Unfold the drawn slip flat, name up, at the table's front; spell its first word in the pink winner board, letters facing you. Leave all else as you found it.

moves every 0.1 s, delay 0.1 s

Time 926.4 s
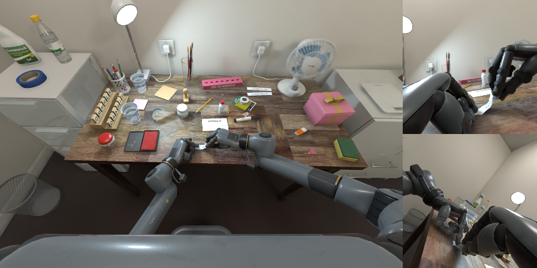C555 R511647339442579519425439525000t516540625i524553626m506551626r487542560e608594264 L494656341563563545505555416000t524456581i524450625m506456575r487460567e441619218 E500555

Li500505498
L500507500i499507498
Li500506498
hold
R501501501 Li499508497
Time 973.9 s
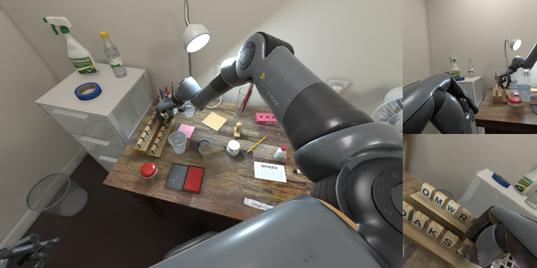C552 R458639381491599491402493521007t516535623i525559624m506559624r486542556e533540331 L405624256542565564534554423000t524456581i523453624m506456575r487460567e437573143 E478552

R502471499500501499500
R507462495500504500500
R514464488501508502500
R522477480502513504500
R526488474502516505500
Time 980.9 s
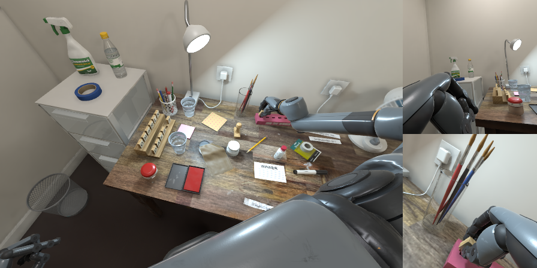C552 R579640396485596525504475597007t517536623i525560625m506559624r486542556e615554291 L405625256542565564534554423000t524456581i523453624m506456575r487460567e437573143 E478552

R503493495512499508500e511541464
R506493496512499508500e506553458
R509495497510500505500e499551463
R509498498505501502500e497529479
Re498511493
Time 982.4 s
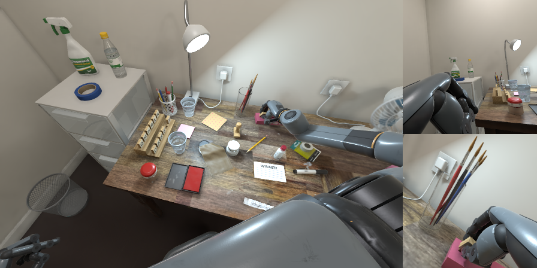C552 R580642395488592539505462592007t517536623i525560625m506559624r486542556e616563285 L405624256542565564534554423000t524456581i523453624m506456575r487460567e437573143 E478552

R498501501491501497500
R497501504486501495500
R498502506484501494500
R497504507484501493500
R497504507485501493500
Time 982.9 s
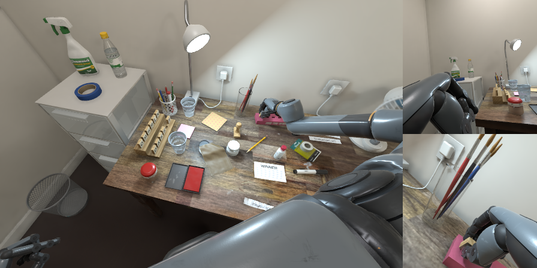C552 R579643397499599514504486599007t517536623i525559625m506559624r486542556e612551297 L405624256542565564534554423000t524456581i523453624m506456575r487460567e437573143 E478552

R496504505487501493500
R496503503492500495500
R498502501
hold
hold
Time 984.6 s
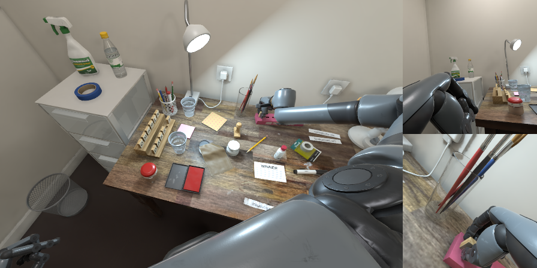C552 R579644397504600504504496600014t516532624i525563625m506563624r486542556e608550302 L405624256542565564534554423000t524456581i523453624m506456575r487460567e437573143 E478552

Rr500497506
Rr500498507
Rr500499506
R499493500t501499500
R498483500
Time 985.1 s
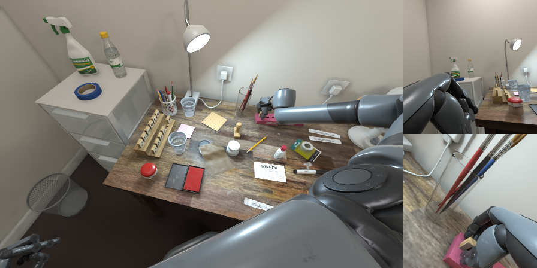C552 R579643397504600504504496600022t516527624i525567625m506567624r487540565e608549302 L405624256542565564534554423000t524456581i523453624m506456575r487460567e437573143 E478552

R492474493500497500500
R483470483500494500500r500500501
R475474474500491500500
R469482467500488500500
R465487464500486500500
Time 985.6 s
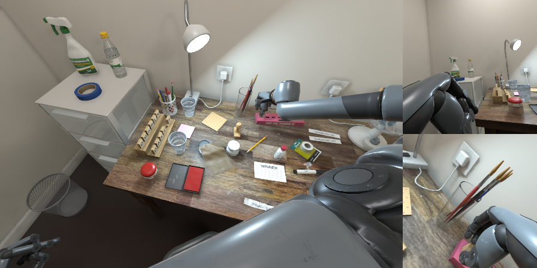C552 R566629385504600506488495599023t517527624i525567625m506567624r487540567e612538295 L405624256542564564534554423000t524456581i523453624m506456575r487460567e437573143 E478552

R464489464500486500500
R463490465500487500500
R461489466500486500500
R458490470500486500500
R455491475500486500500
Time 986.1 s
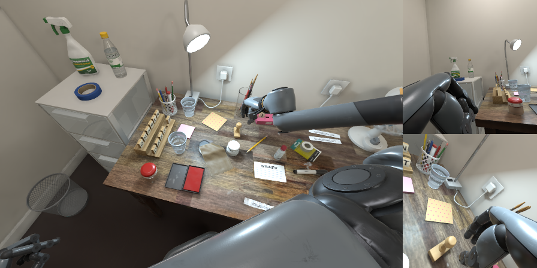C552 R547624368503600507465494594023t517527624i525567625m506567624r487540567e613532291 L405624256542565564534554423000t524456581i523453624m506456575r487460567e437573143 E478552

R452492481500487500500
R450494487500487500500
R448495493501488500500e491521523
R447496497501489500500e486522528
R447496500500489499500e480525531
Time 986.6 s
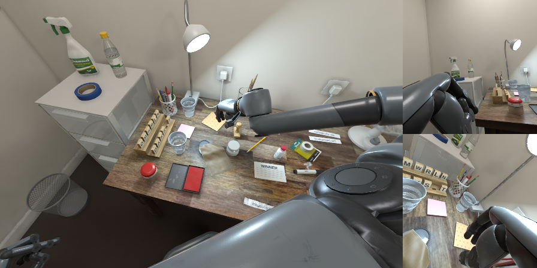C552 R516620362502600509443494582023t517527624i525567625m506567624r487540567e608542301 L405624256542565564534554423000t524456581i523453624m506456575r487460567e437573143 E478552

R448497501500489499500
R448497502501489500500
R448497503501488500500
R449498506501488500500
R449500510501488500500
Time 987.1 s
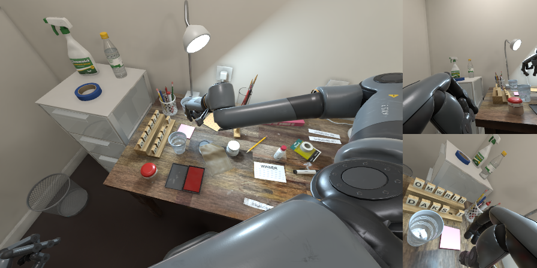C552 R490620363501600510427494568023t517527624i525567625m506567624r487540567e592555318 L405625256542565564534554423000t524456581i523453624m506456575r487460567e437573143 E478552

R451502516501487500500e461509524
R453503521501485500500e459504522
R455504526501485500500e458502519
R458506530501485500500e456500516
R461507534501485500500
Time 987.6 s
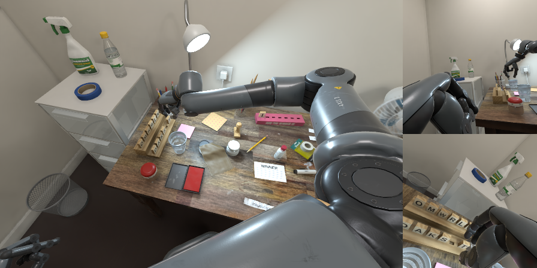C552 R462622377499599511410495543023t517527624i525567625m506567624r487540567e568557329 L405624256542565564534554423000t524456581i523453624m506456575r487460567e437573143 E478552

R463507536501485500500
R466508534501485501500
R470510531502487501500
R480513521502492500500
R491515510501496500500
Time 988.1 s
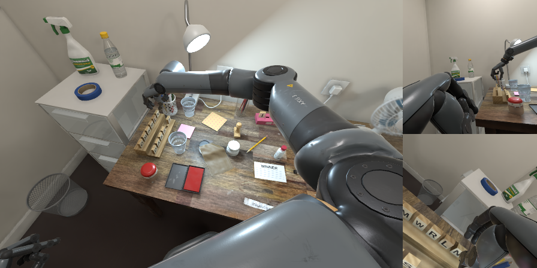C552 R446627391497599511403495522023t517527624i525567625m506567624r487540567e541560331 L405625256542565564534554423000t524456581i523453624m506456575r487460567e437573143 E478552

R499512505
hold
R501501501
hold
hold
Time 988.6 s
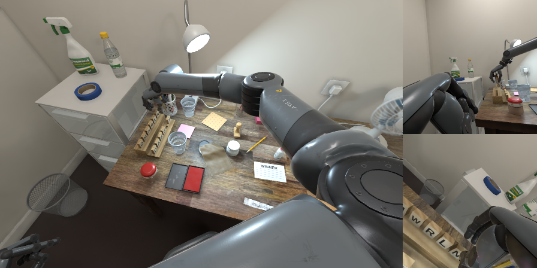C552 R446630393497599512402494521023t517527624i525567625m506567624r487540567e538562330 L405625256542565564534554423000t524456581i523453624m506456575r487460567e437573143 E478552

R500504500
R501509500
R500512500
R500512501
R500511501
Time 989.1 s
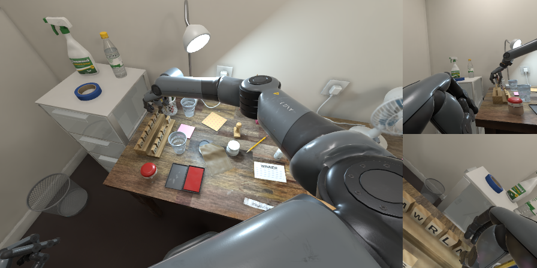C552 R446636393497599512402494521023t517527624i525567625m506567624r487540567e537564329 L405625256542565564534554423000t524456581i523453624m506456575r487460567e437573143 E478552

R501510501
R501507501
hold
hold
R500500499t500502500i500499500m500499500
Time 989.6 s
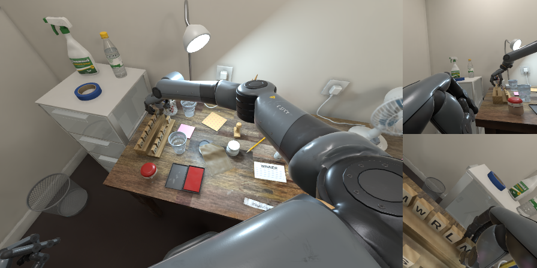C552 R446638393497599512402494521023t517527624i525567625m506567624r487540567e535566329 L405625256542565564534554423000t524456581i523453624m506456575r487460567e437573143 E478552

Rt500506500i500495500m500495500
R500500500
Rt500505500i500495500m500495500
Rt500505500i500495500m500495500
Rt500505500i500495500m500495500
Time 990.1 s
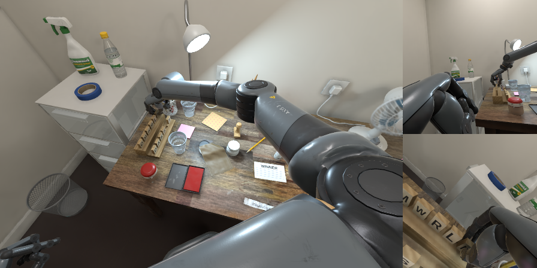C552 R446638393497599512402494521010t517534624i525560625m506560625r487540567e535566329 L405625256542565564534554423000t524456581i523453624m506456575r487460567e437573143 E478552

Rt499500500m500495500
Rt500505498i500498499m500499499
Rt501510496i500496498m500497498r500500498
Rt502516495i500495498m500496497r500500497
Rt502513496
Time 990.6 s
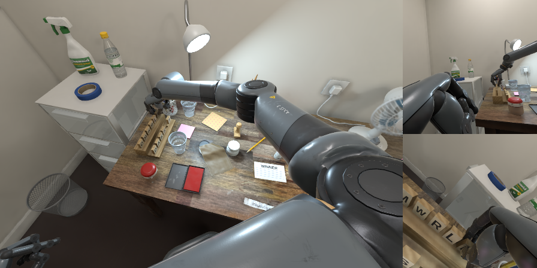C552 R446638393497599512402494521007t517535623i525559625m506559625r487540565e535566329 L405625256542565564534554423000t524456581i523453624m506456575r487460567e437573143 E478552

Ri499493498m500494497r500500497
Rt501512496r500500497
R500495500r500500497
R500489500
R500483500r500500497e505489504
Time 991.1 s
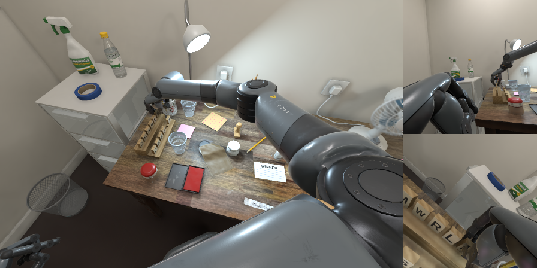C552 R446635393497599512402494521007t517535623i525559625m506559624r487540561e536565329 L405625256542565564534554423000t524456581i523453624m506456575r487460567e437573143 E478552

R501479500e508485504
R507475495500503501500
R515474487501506502500r500501498
R526480478501509503500
R534489469501513504500
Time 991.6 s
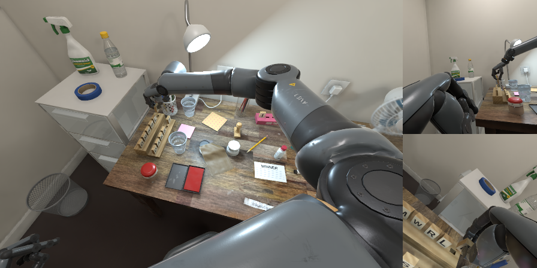C552 R452623388495599514405491529007t517535623i525559625m506559624r487541557e552556332 L405625256542564564534554423000t524456581i523453624m506456575r487460567e437573143 E478552

R538494464501515504500r500502499
R538495463501515504500
R540495467502514505500
R542496471502514505500
R545498476501514504500
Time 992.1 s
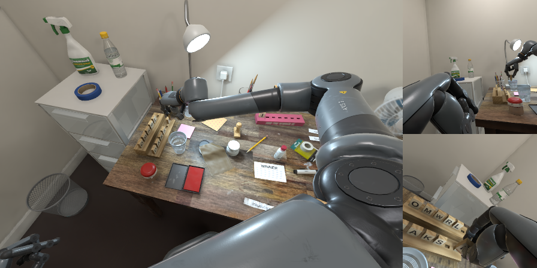C552 R476620368491597520419481556007t517535623i525559625m506559624r486543556e583560323 L405624256542564564534554423000t524456581i523453624m506456575r487460567e437573143 E478552

R548499480501514504500
R550500486502513503500
R552502491502512503500
R552503495501512503500
R553504498501511502500
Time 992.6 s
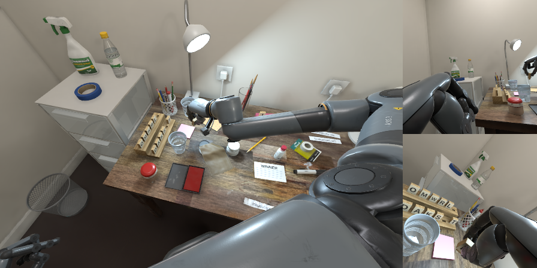C552 R504619362489596526436473572007t517535623i525559625m506559624r486543556e605556306 L405624256542564564534554423000t524456581i523453624m506456575r487460567e437573143 E478552

R553504500501511502500e523471471
R553504500501511503500
R553504500501511503500
R553504502501511503500
R552504507501511503500
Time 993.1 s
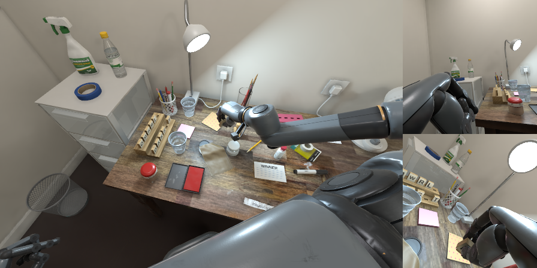C552 R530621362490595530452469582007t517535623i525559625m506559624r486543556e614538291 L405624256542564564534554423000t524456581i523453624m506456575r487460567e437573143 E478552

R550504510501511503500
R549504515501512503500
R548504519501512504500
R546503523502512504500
R544503526502513503500
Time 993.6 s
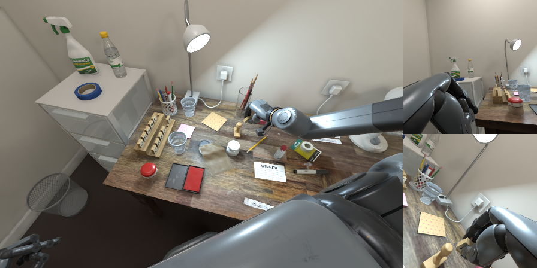C552 R559623373491593536475463589007t517535623i525559625m506559624r486543556e613527287 L405624256542565564534554423000t524456581i523453624m506456575r487460567e437573143 E478552

R543503528501513503500
R542504529502512503500
R541504530502512503500
R541504529502512503500
R535511525502510503500
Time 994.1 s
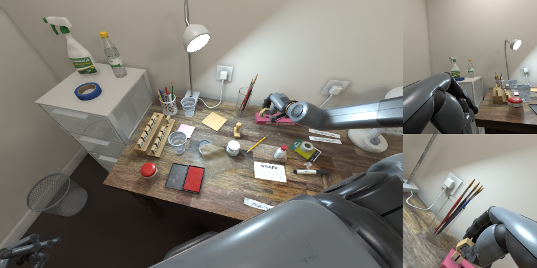C552 R582625389494591540498459591007t517535623i525559625m506559624r486543556e614533288 L405624256542565564534554423000t524456581i523453624m506456575r487460567e437573143 E478552

R527521519501508502500
R516523511501505501500e501526507
R506520505e500519505
R501513501e499511504
Rt502512496i499492497e500504501
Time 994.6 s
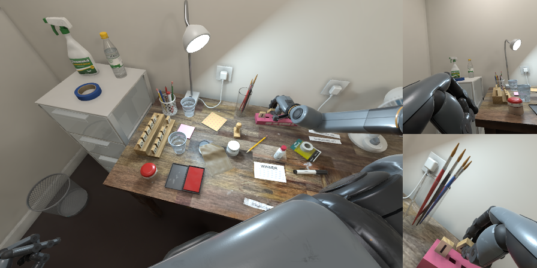C552 R588635394494591541504459591007t517535623i525559625m506559624r486543556e615544290 L405624256542565564534554423000t524456581i523453624m506456575r487460567e437573143 E478552

R500500500500501500500
R500500499
hold
hold
R500503500499499500500
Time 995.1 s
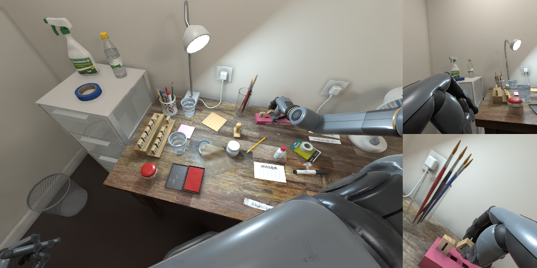C552 R588636394495591542505459591007t517535623i525559625m506559624r486543556e615545290 L405625256542565564534554423000t524456581i523453624m506456575r487460567e437573143 E478552

R499507500497499500500
R499509500497500500500
R500508500
R500506500
R500504500
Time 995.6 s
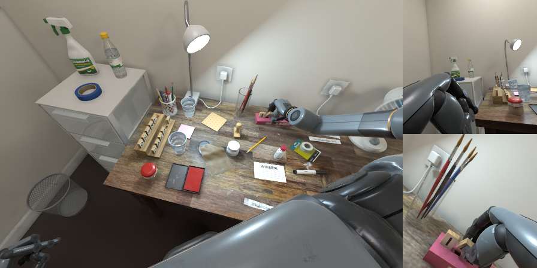C552 R588640394495592538505462592007t517535623i525559625m506559624r486543556e615548291 L405625256542565564534554423000t524456581i523453624m506456575r487460567e437573143 E478552

R501503499498500499500
R502501497496500499500
R501500500492501497500
R499500505487501495500
R497501508485501494500
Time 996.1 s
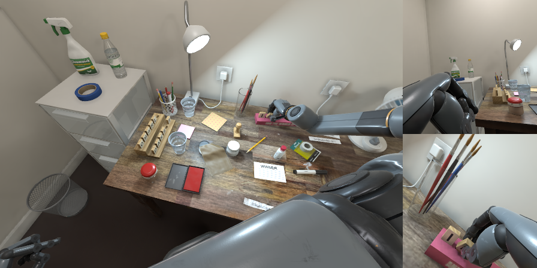C552 R589640394499596527504473596007t517535623i525559624m506559624r486543556e614546293 L405625256542565564534554423000t524456581i523453624m506456575r487460567e437573143 E478552

R497503509485501494500
R497505508485501493500
R497507507487501493500
R497508504490500494500
hold
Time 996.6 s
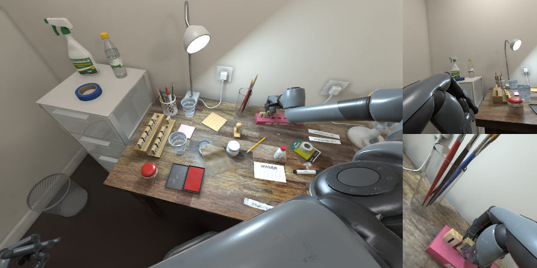C552 R588642397510599502504498600007t517535623i525559624m506559624r486543556e608544302 L405625256542565564534554423000t524456581i523453624m506456575r487460567e437573143 E478552

hold
hold
hold
hold
R500501500501500500500
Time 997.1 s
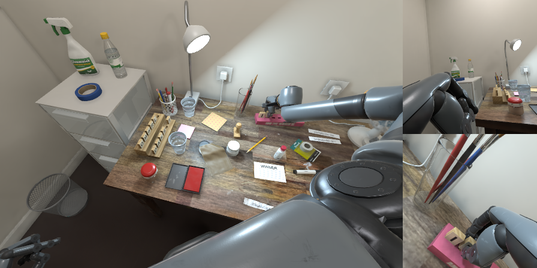C552 R588642397511599502504498600007t517535623i525559624m506559624r486543556e608544303 L405625256542565564534554423000t524456581i523453624m506456575r487460567e437573143 E478552

R501499499506500502500
R503496497511500505500
R503494496514500506500
R503494495515500506500
R503495495515500506500
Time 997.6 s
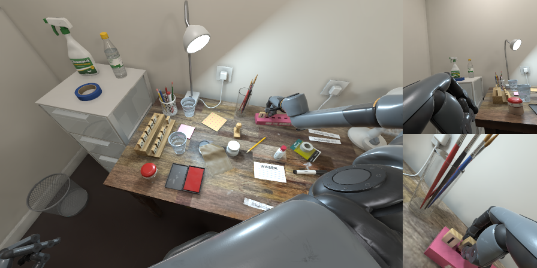C552 R588640396504598522505478597007t517535623i525559624m506559624r486543556e612545296 L405625256542565564534554423000t524456581i523453624m506456575r487460567e437573143 E478552

R503495496514500506500e507503488
R503495496513499505500e505502491
R502496498511499504500e504503493
R500498498506499503500e501501498
hold
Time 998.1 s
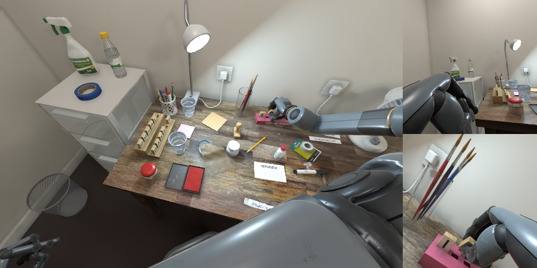C552 R589637395496591541506459591007t517535623i525559624m506559624r486543556e614546292 L405624256542565564534554423000t524456581i523453624m506456575r487460567e437573143 E478552

Rm500495499
hold
R500501500500500501500
R499504500500499503500
R498507499499498504500
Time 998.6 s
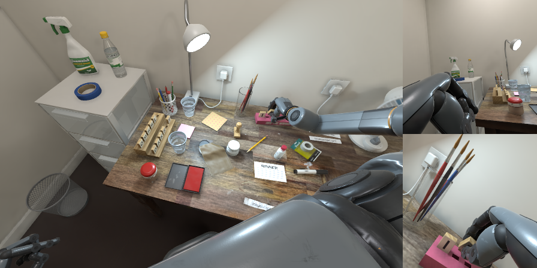C552 R588638395493591541506459591007t517535623i525559624m506559625r486543556e614546292 L405624256542565564534554423000t524456581i523453624m506456575r487460567e437573143 E478552

R499509499e502510498
R500507500e502511498
R500506499e501508497
R500503500e501506498
R501502498498500499500e501501497
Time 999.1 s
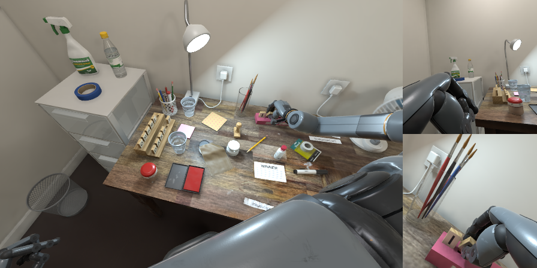C552 R588641394491591540506460591007t517535623i525559624m506559625r486543556e615551291 L405624256542565564534554423000t524456581i523453624m506456575r487460567e437573143 E478552

R502500498495501498500
R501501501490501496500
R499502505486501495500
R497503507485501494500
R498504507485501494500
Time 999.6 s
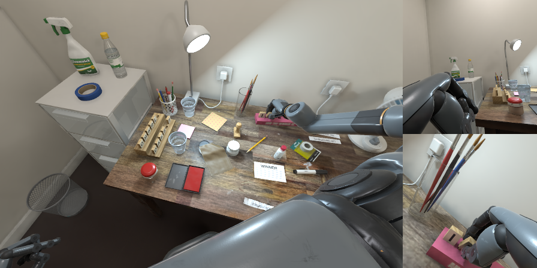C552 R588642396499598520505480598007t517535623i525559624m506559625r486543556e613547296 L405625256542564564534554423000t524456581i523453624m506456575r487460567e437573143 E478552

R498506506486501493500
R498507506488501493500
R498505503492500495500
R499502501497500498500
hold
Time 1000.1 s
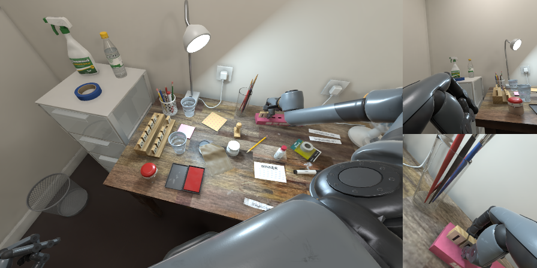C552 R588645397507600505505495600007t517535623i525559624m506559625r486543556e608545302 L405625256542565564534554423000t524456581i523453624m506456575r487460567e437573143 E478552

hold
Rt502511497m500494497
hold
Rt501509497i500494498m500495497
Rt500504499i500498499m500499499
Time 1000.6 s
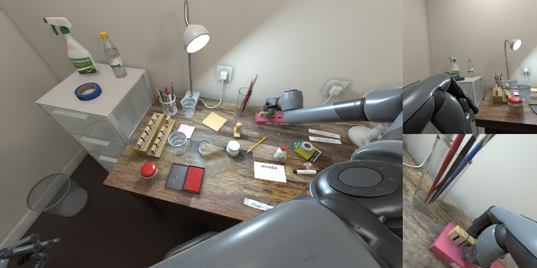C552 R588645397507600505505495600007t518535623i525559624m506558624r486543556e608545303 L405625256542565564534554423000t524456581i523453624m506456575r487460567e437573143 E478552

Rt500500499i500501500m500501501
Rt500499500m500502501
Rt500499500i500502500m500502500
Rt500498500i500502500m500502500
Rt500497500i500504500m500504500
